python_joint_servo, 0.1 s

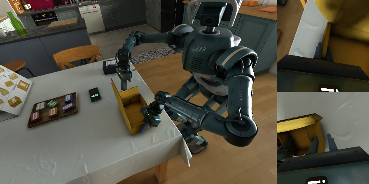R joints 94 25 -87 88 87 -82 62, 535 -53 875, 21 14 -97, 4 -99 -14, 30. L joints 76 48 -90 115 41 -75 77, 524 187 781, 61 4 -79, 5 -100 -2, 9. Torso joints 253. Base. Camera 625 580 1392, -21 -73 -66, -93 35 -9
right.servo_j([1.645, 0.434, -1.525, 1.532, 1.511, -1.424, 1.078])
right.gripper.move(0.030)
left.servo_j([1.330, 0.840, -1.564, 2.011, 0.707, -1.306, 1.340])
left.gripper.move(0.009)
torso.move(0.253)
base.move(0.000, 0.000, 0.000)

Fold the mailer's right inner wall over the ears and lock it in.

right.servo_j([1.675, 0.321, -1.564, 1.469, 1.486, -1.490, 1.113])
right.gripper.move(0.045)
left.servo_j([1.317, 0.848, -1.570, 2.018, 0.671, -1.293, 1.355])
left.gripper.move(0.000)
